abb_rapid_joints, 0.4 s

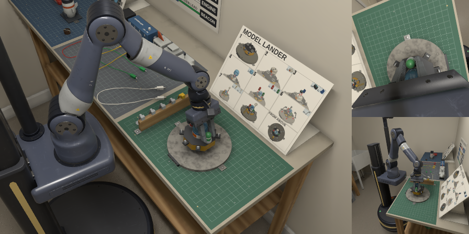R joints 20 32 95 -24 45 78, 464 -216 93, 5 -33 -94, -99 -14 -1, 28. Torso joints 475. Base. Camera -36 -890 1096, 33 59 -74, 87 -49 -1
MoveAbsJ [20.0,32.3,95.4,-24.3,45.1,78.3], vmax, fine, tool0;
g_MoveTo 28.4;
Set_torso [474.5];
Set_base [0.0,0.0,0.0];

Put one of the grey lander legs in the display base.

MoveAbsJ [19.2,29.6,95.2,-23.3,48.0,77.6], vmax, fine, tool0;
Set_base [0.2,0.0,0.0];
